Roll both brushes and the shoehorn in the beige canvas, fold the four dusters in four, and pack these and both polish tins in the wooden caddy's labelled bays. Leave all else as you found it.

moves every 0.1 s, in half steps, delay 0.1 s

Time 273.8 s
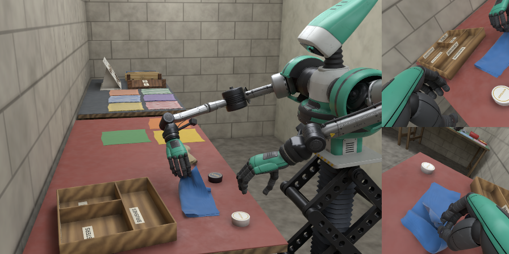C517 R495646582528596493517488402000t517544622i522559626m505556625r487552622l473554610e546587645 L545618491487597520597517482042t515481624i521425625m504425625r488424622l472422609e649539461

R483498492506500489500
R489496496506500491500
R492498498
hold
hold
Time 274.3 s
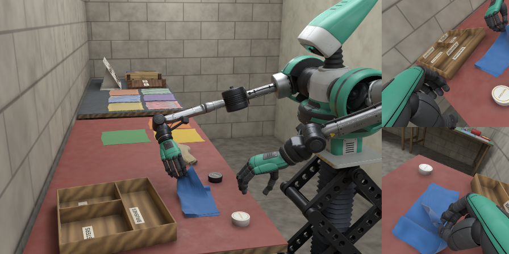C517 R492645581535594496516490402000t517544622i522559626m505556625r487552622l473554610e545583628 L545618490487597520597517482042t515481624i521425625m504425625r488424622l472422609e649539461

R500500502500500498500
Re501496486
Re499500504
Re501502506
hold
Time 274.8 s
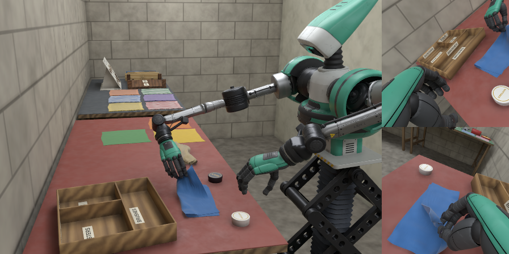C517 R492645581535594497516490402000t517544622i522559626m505556625r487552622l473554610e545583626 L545618490487597520597517482042t515481624i521425625m504425625r488424622l472422609e649539461

hold
hold
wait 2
R502500500500500502500
R506500501501500504500
R509502504500500508500
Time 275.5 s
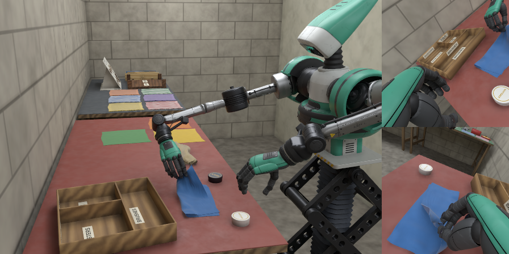C517 R493646581534594497516491402000t517544622i522559626m505556625r487552622l473554610e545584633 L545618490487597520597517482042t515481624i521425625m504425625r488424622l472422609e649539461

R513506505500500510500
R516506503502500513500
R518506502502502513500
R520508504501502515500
R520510504501500515500
